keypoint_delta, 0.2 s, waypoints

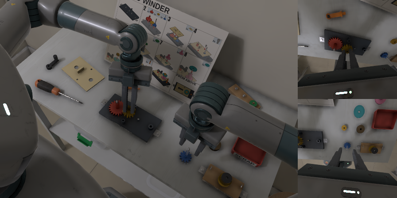R 146 748 303, 0 100 0, 79 0 -62, 44. L -48 784 454, -6 94 -34, 99 0 -17, 15. Base. Camera 850, 2 85 53, 100 -3 0

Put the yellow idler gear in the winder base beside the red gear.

R500500500 L499509500486501503515501498 B500500500
